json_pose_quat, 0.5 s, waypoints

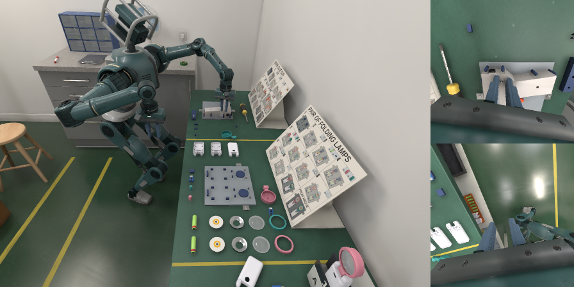R 330 -409 120, 0 1 -100, -98 -19 -1, 29. L 555 25 56, 0 0 -100, -100 -5 0, 15. Base. Camera 761 -1130 695, -17 78 -61, 97 24 4
{"right": {"position": [0.330, -0.409, 0.120], "rotation": [0.007, -0.772, 0.635, 0.003], "gripper": 0.029}, "left": {"position": [0.555, 0.025, 0.056], "rotation": [0.001, -0.724, 0.690, 0.002], "gripper": 0.015}, "base": [0.000, 0.000, 0.000]}

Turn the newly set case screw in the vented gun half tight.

{"left": {"gripper": 0.000}}
